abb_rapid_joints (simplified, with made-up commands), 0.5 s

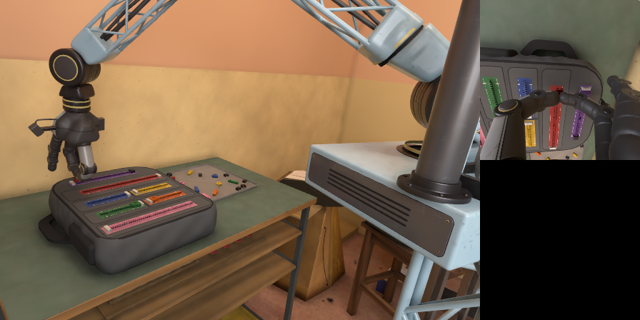R joints -49 53 6 80 -11 43 39, 561 646 853, 9 3 -100, 93 37 10, 0, tips 0 -12 158, 30 95 176, 0 8 160, -30 95 176. Torso joints 502. Base. Camera -307 629 1184, 85 -44 -30, -43 -90 9
MoveAbsJ [-49.5,53.0,6.0,79.5,-11.2,43.3,39.3], v10, fine, tool0;
g_MoveTo 0.0;
Set_thumb [0.0,-12.0,158.1];
Set_index [30.3,94.8,176.0];
Set_middle [0.0,8.0,160.4];
Set_ring [-30.3,94.9,176.3];
Set_torso [501.6];
Set_base [0.0,0.0,0.0];

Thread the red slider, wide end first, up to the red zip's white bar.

MoveAbsJ [-50.6,54.5,5.7,78.4,-11.0,42.6,40.8], v40, fine, tool0;
Set_thumb [0.0,-6.3,154.9];
Set_index [30.3,95.5,175.9];
Set_middle [0.0,-2.6,154.4];
Set_ring [-30.3,94.6,176.5];
Set_base [0.2,0.0,0.0];
